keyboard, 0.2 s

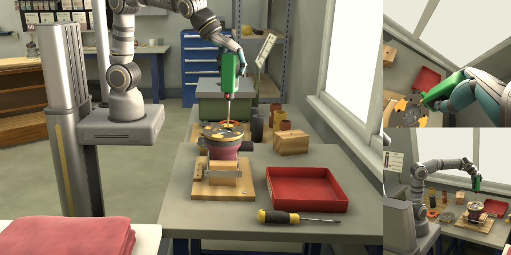R 108 184 953, 3 100 0, 89 -3 -45, 36, tips 12 13 104, 17 62 105, 3 62 106. Base. Camera 521, -1 34 94, 100 2 0

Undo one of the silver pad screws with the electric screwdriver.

> d1 f3 s1 x15
